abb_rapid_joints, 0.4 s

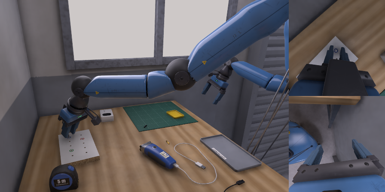R joints 15 -21 128 12 -87 107, 379 -247 40, 38 11 -92, 81 -52 27, 94. L joints 26 42 45 12 -61 -28, 710 477 41, 47 2 -88, 4 -100 0, 24. Torso joints 678. Base. Camera 87 896 432, 52 -79 -33, -83 -55 1
T_ROB_R: MoveAbsJ [15.0,-20.5,127.8,12.0,-87.2,106.6], vmax, fine, tool0;
T_ROB_R: g_MoveTo 94.0;
T_ROB_L: MoveAbsJ [26.1,41.9,44.9,12.4,-61.5,-27.5], vmax, fine, tool0;
T_ROB_L: g_MoveTo 23.6;
Set_torso [678.0];
Set_base [0.0,0.0,0.0];

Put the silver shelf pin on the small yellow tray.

T_ROB_L: MoveAbsJ [26.1,42.0,43.6,12.6,-60.3,-27.8], vmax, fine, tool0;
